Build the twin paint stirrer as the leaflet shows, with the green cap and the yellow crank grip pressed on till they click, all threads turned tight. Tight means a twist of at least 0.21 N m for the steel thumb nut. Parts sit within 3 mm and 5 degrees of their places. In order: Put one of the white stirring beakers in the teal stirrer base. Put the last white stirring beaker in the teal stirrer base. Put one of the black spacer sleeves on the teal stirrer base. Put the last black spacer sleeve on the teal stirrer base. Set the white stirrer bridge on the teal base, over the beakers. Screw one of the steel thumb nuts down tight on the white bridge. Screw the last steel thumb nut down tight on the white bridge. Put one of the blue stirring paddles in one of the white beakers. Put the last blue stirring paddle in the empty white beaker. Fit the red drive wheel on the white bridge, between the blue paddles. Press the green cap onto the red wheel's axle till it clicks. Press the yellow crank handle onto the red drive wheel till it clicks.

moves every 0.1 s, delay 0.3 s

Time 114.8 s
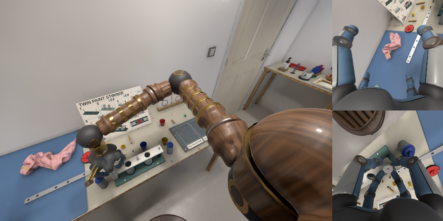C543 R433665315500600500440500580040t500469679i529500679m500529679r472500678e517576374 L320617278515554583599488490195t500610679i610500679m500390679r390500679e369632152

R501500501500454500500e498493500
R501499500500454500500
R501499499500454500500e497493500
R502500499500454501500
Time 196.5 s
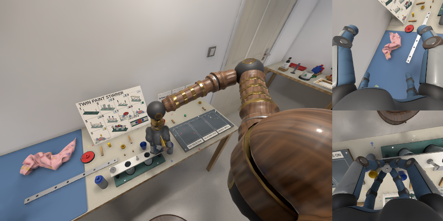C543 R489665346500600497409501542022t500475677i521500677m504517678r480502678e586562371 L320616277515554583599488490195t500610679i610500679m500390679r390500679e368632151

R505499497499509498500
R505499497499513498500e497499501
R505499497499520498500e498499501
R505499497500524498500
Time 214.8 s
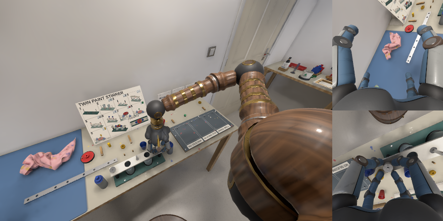C543 R490665347501600497417503555040t500470679i529500679m499529679r470500679e587564371 L320616277515553583599488490195t500610679i610500679m500390679r390500679e368632152

R502500497499452501500m506495499e496492502
R503500497499452501500i498498500m511495499
R503500496499451501500i498498499m517495499
R503500494498456501500i497498499m522496500e498495500
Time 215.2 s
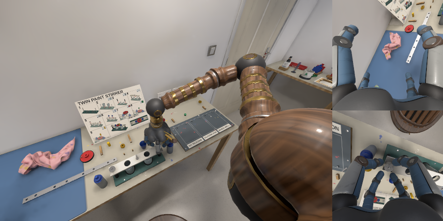C543 R489663348501600497401501486042t500471679i531501679m489532679r471500679e585558371 L320614277515554583599488490195t500610679i610500679m500390679r390500679e367631151

R502499498499475501500m512500500
Rm502501500
R501500501i500501500m498502500
Rm496502500
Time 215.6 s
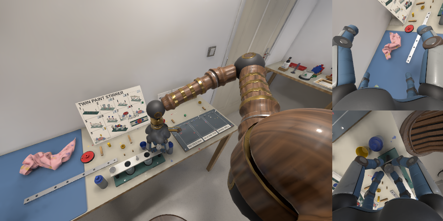C543 R490664347501600497433499425037t500471679i529499679m500527678r471500679e584556372 L320615277515553583599488490195t500610679i610500679m500390679r390500679e368632152

hold
Rm498500500
Rt500502499i499500500r502500499
R501500498500503500500t500506499i495500500m499496500r506500499
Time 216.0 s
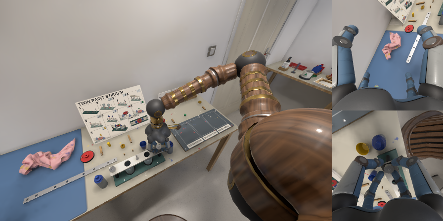C543 R490664348501600497438498421039t500471679i529500679m502529678r471500679e584555371 L320615278515554583599488490195t500610679i610500679m500390679r390500679e367631152

R501500496500507500500t500505500r505500500
R502499496501512500500t500504500i495500500m500496500r499500500
R502499497501518500500t500504500i495500500m500496500r500501499
R501500499500523499500t500505500i495500500m500496500
R501500500500525499500t500499500i495500500m500495500e499503501
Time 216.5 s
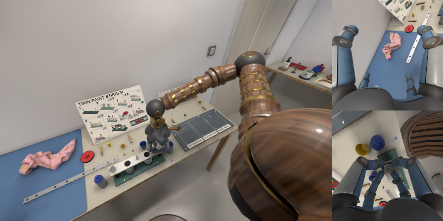C543 R490664347501600497434498425032t500475678i526500679m500527679r472499680e584556371 L320615277515554583599488490195t500610679i610500679m500390679r390500679e367631152

R501500500500525500500t500501499i498500499m500499499r502500499
R501500500500525500500t500511494i485500491m499486492r515500493
R501500501500525499500t500520489i473500483m499475484r527500485
R501499500501525499500t500520489i472501482m499473484r530498483e500501501
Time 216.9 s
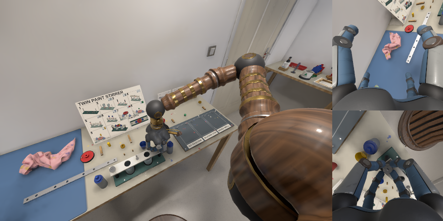C543 R490664346501600497414500450026t500478679i522500680m500523679r472500679e584557372 L320615277515554583599488490195t500610679i610500679m500390679r390500679e367632152

R501499500501525499500t500518490i473501483m499476486r528494484
R502499500500525499500t500520489i470502481m498474484r531491482
R502499500499525499500t500523486i468503478m498471481r534488479
R502499500499525499500i467504478r535484479e500505500
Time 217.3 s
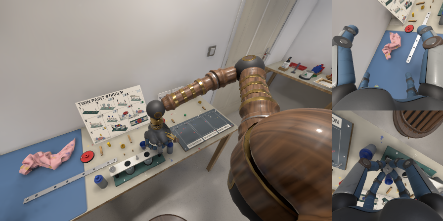C543 R490664346501600497401500485022t500479678i520499679m501521677r472506678e585559371 L320615277515554583599488490195t500610679i610500679m500390679r390500679e367632152

R503499500500526499500i468504478m499472482r534480479
R503499500500526499500i468505478m499473482r533476478
R503499500500521500500t500524485i468506478m499474483r532473479e502503499
R503499500500514500500i469504479m501472482r524493485
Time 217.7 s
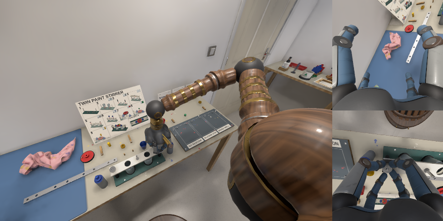C543 R489664346501600497403502523021t500479679i520498678m501519677r474513678e585561372 L320615277515554583599488490195t500610679i610500679m500390679r390500679e367631152

R503499500500509500500
R503499500500508500500i469503479m502472482r524494485
R503499500500509500500
R503499500500509500500
